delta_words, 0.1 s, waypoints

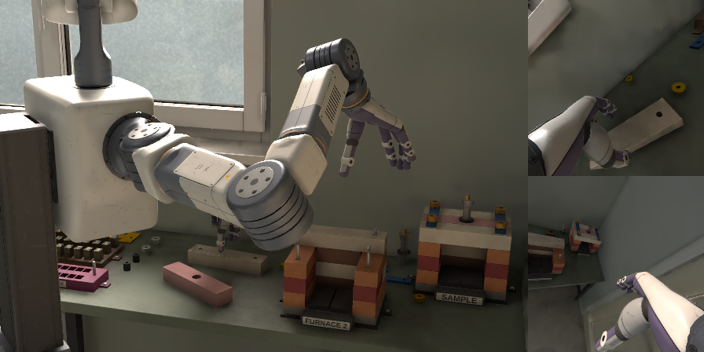R 194 405 1355, 0 100 0, 85 0 53, 96, tips 15 -12 123, 21 106 124, 4 106 125, -13 107 122, -28 104 102. L -97 825 2022, 0 100 0, -35 0 -94, 66, tips 15 -6 124, 24 -87 125, 6 -88 126, -10 -40 66, -21 -39 60. Base. Camera 896, 0 30 95, 100 0 0

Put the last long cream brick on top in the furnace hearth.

R down 1t500500500 L down 30 tipaway 0 close 1t500501500i500500500m500500500r500500500l500500500 B500500500
